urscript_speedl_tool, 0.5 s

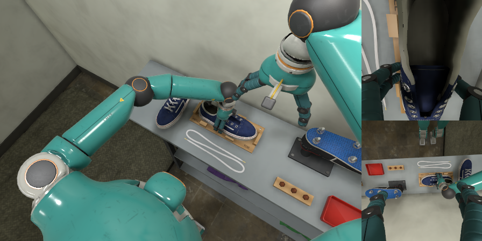R 150 431 230, 0 100 0, -84 0 54, 126, tips 0 -75 146, 12 74 147, -12 74 147. L 101 872 398, 3 100 -1, 56 -1 83, 77, tips 0 49 145, 12 -44 147, -12 -46 147. Base. Camera 1693, -9 90 42, 99 10 0

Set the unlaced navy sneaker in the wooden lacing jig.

speedl(in_tool([0.000, 0.000, 0.000, 0.00, 0.00, 0.00]), a=5) # right
rq_move(0) # right
set_thumb([0.000, 0.000, 0.000]) # right
set_index([0.000, 0.000, 0.000]) # right
set_middle([0.000, 0.000, 0.000]) # right
speedl(in_tool([0.000, 0.000, 0.011, -0.01, -0.01, 0.00]), a=5) # left
rq_move(129) # left
set_thumb([0.000, 0.000, 0.000]) # left
set_index([0.000, 0.000, 0.000]) # left
set_middle([0.000, 0.000, 0.000]) # left
set_base([0.000, 0.000, 0.000])
